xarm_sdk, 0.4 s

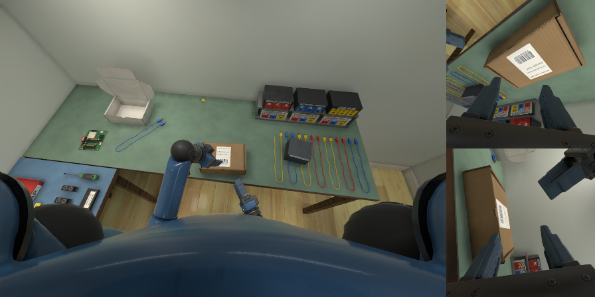R 313 -64 128, 91 42 0, 0 0 100, 60. L 412 41 204, 31 -40 -86, 79 61 0, 60. Base. Head 0 62. Camera 95 0 880, 47 0 -88, 0 -100 0
right.set_servo_cartesian([313.0, -64.4, 128.4, 90.2, 0.0, 114.5])
right.set_gripper_position(546)
left.set_servo_cartesian([412.3, 40.6, 203.6, 180.0, 30.3, 127.8])
left.set_gripper_position(544)
base.move(0.0, 0.0, 0.0)
head.move(0.0, 61.9)

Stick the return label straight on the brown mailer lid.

finish()
